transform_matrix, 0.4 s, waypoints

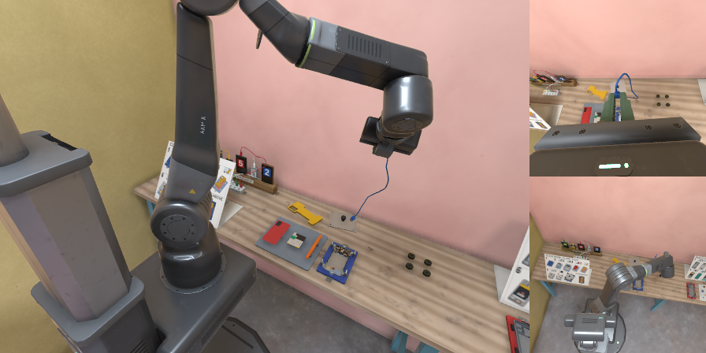R 435 -323 425, 69 18 -70, 15 -98 -10, 8. Base. Camera -234 -394 711, 73 45 -52, 53 -84 2
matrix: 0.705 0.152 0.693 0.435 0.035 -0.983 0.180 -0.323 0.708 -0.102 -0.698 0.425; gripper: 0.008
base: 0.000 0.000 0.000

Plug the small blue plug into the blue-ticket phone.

matrix: 0.638 0.242 0.731 0.413 0.146 -0.970 0.194 -0.287 0.756 -0.018 -0.654 0.425; gripper: 0.000
